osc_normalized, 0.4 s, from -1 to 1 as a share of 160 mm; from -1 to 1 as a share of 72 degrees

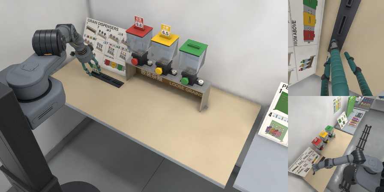R 668 300 52, 33 0 -94, -48 -86 -16, 66. Base. Camera -329 -772 1164, 60 40 -69, 55 -84 -1

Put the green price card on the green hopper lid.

[0.000, 0.001, 0.176, 0.000, 0.000, 0.000, -0.01, 0.000, 0.000, 0.000]
